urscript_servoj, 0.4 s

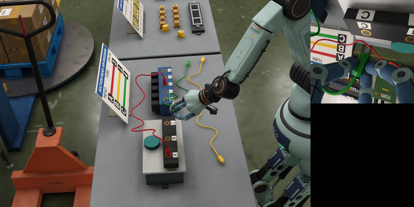R joints -12 9 127 -93 35 48, 498 -32 181, 61 -44 -66, 66 74 12, 11, tips 0 -17 148, 7 10 147, -6 10 147. Torso joints 271. Base. Camera 751 1121 1266, -11 -74 -66, -97 21 -7
servoj([-0.2167, 0.1567, 2.2163, -1.6211, 0.6189, 0.8330])
rq_move(236)
set_thumb([0.000, -0.017, 0.148])
set_index([0.007, 0.010, 0.147])
set_middle([-0.006, 0.010, 0.147])
set_torso([0.271])
set_base([0.000, 0.000, 0.0000])

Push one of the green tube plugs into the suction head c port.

servoj([-0.1921, 0.2681, 2.2333, -1.9890, 0.7293, 1.0622])
rq_move(255)
set_thumb([0.000, 0.004, 0.136])
set_index([0.002, 0.001, 0.143])
set_middle([-0.001, -0.006, 0.141])
set_base([0.000, 0.000, -0.0001])
